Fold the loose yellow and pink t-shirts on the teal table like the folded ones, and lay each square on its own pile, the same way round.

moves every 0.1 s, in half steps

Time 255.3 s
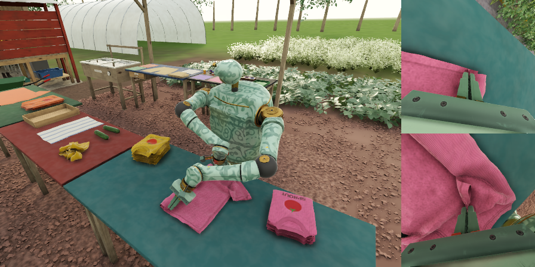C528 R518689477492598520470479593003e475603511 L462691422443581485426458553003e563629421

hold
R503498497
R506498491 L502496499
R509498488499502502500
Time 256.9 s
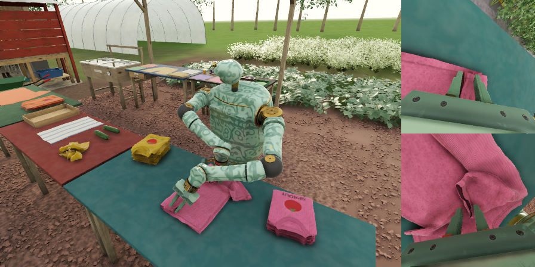C528 R522688469497599516470484594026e478606509 L467689419443581485427458553027e568627419

R513496466488502484500 L523488483500500500506
R505492472488500484500 L525484484499500498500
R495488480487496486503 L525480484
R491480487488490491500 L522476487495500495500
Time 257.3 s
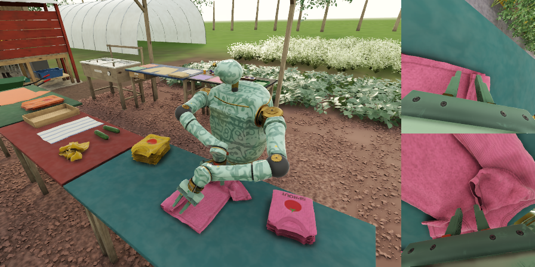C528 R523686463508599507468496595029e474608511 L472686415443581484426459553033e573625417

R490472491488486492503 L520474489492500490504
R489466495487484494500 L515472490491502489500
R490464497488482497500 L512474493491502489500
R490466499490482499500 L510474494489502487500
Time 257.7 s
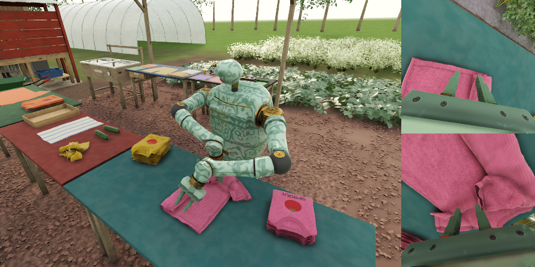C528 R520680461512599499457506590032e468605514 L475680413449584480424468556037e574621416

R489466503490482499505 L507476496489502487500
R490466506492482500500 L505478497491500489500
R490466506493482502500 L504478499491500489503
R490470508493484504500 L504480499491502489500
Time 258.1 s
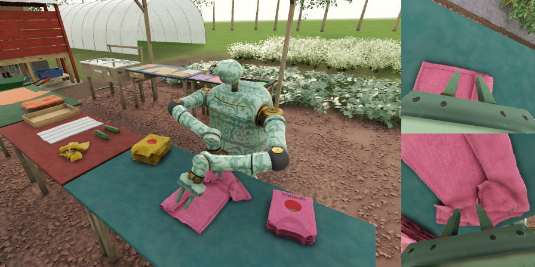C528 R518672462512599494445512583037e463601517 L477675412457586474422479559040e571616416

R490474508495486503503 L502482501492502490500
R492480506498490501500 L500488500496500493500
R495486503498494501500 L500490500497500495500
R499494502498496501500
